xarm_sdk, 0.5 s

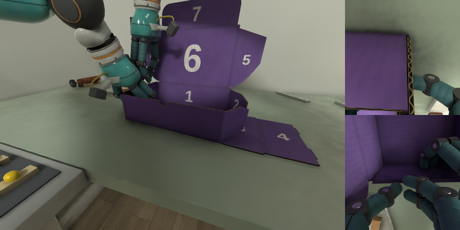R 548 179 897, 8 12 -99, -97 22 -5, 0, tips 0 -9 146, 12 8 147, -12 9 147. L 505 190 816, 46 -11 -88, 22 98 0, 6, tips 0 12 127, 12 -11 129, -12 -11 129. Base. Head 13 25. Camera 186 21 953, 88 20 -42, 23 -97 0
right.set_servo_cartesian([547.6, 178.9, 897.4, -177.1, 7.8, -102.2])
right.set_gripper_position(2)
right.move_thumb(0.0, -9.0, 145.8)
right.move_index(11.5, 8.2, 147.0)
right.move_middle(-11.5, 8.6, 146.8)
left.set_servo_cartesian([504.9, 189.7, 816.5, -179.8, 28.3, 167.4])
left.set_gripper_position(39)
left.move_thumb(0.0, 12.0, 127.3)
left.move_index(11.5, -10.9, 129.0)
left.move_middle(-11.5, -10.9, 128.6)
base.move(0.0, 0.0, 0.0)
head.move(13.1, 25.0)

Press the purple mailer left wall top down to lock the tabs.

right.set_servo_cartesian([549.0, 177.5, 890.5, -177.2, 7.8, -102.2])
right.set_gripper_position(0)
right.move_thumb(0.0, -9.6, 146.0)
right.move_index(11.5, 7.8, 146.9)
right.move_middle(-11.5, 8.2, 146.7)
left.set_servo_cartesian([505.4, 190.8, 813.7, -179.8, 28.1, 167.5])
left.set_gripper_position(15)
left.move_thumb(0.0, 10.3, 127.0)
left.move_index(11.5, -9.5, 128.5)
left.move_middle(-11.5, -9.8, 128.2)
base.move(0.0, -0.1, 0.0)
